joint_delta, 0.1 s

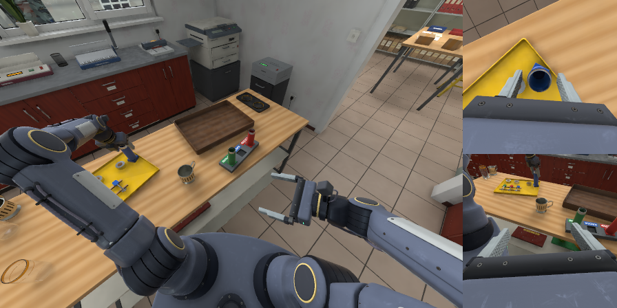R joints 5 -14 -7 148 63 55 43, 270 -74 242, 31 88 -36, 95 -29 12, 110. L joints 51 32 11 72 -17 44 -18, 478 619 100, 32 13 -94, 35 -94 -1, 62. Torso joints 437. Base. Camera 47 13 686, 62 9 -78, 15 -99 0

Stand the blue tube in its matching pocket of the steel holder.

L500500500500500500500460 B500500500
